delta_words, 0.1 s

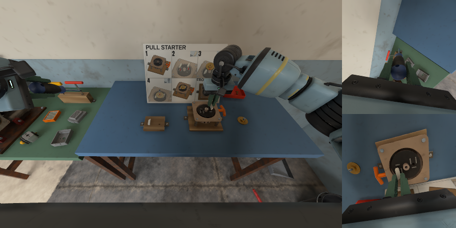R 192 381 388, 1 100 0, -100 1 0, 9. L -383 217 285, -11 65 75, 12 76 -64, 33. Base. Head 0 50. Camera 473, 0 76 64, 100 0 0

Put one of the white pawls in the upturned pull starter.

R left 1 down 3 close 9 L right 0 tipaway 0 close 9 B500500500
